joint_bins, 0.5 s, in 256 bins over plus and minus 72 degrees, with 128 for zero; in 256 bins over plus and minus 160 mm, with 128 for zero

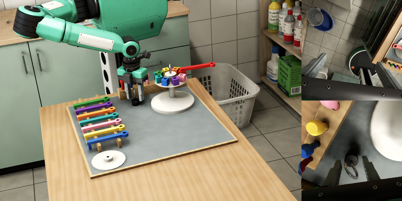R joints 106 42 -121 122 -91 67 134, 471 -176 905, 1 0 -100, 83 56 1, 46. L joints 131 52 -108 91 -65 104 -142, 569 348 1238, 0 0 -100, 0 -100 0, 110. Torso joints 624. Base. Camera 2109 -820 1794, -81 35 -46, 44 89 -9

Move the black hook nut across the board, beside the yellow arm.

125 127 126 127 125 126 129 98 128 128 128 128 128 128 128 255 127 128 128 128
